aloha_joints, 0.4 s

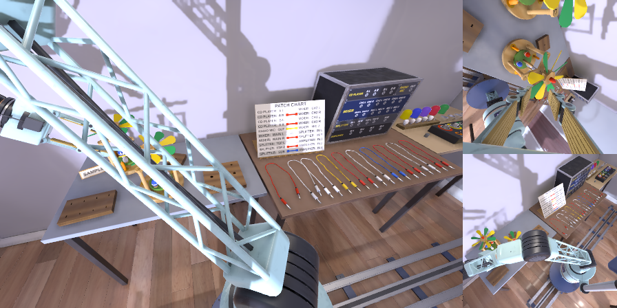R joints -16 39 87 -31 95 31, 711 8 326, -41 -65 -64, 6 -72 69, 50. Torso joints 42. Base. Camera 33 143 722, 48 -60 -64, -78 -62 0
[-0.272, 0.685, 1.522, -0.546, 1.651, 0.549, 0.28, 0.042, 0.000, 0.000, 0.000]

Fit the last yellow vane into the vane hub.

[-0.057, 0.474, 1.673, -0.262, 1.289, 0.549, 0.28, 0.042, 0.000, 0.000, 0.000]
